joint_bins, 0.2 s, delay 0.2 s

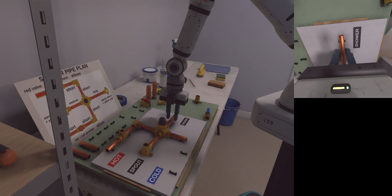R joints 54 43 121 1 17 94, 324 -354 81, 1 0 -100, -52 85 0, 24. Torso joints 548. Base. Camera 832 246 509, -49 -77 -40, -85 52 3

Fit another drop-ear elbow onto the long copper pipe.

153 126 131 128 128 96 80 128 128 128 128
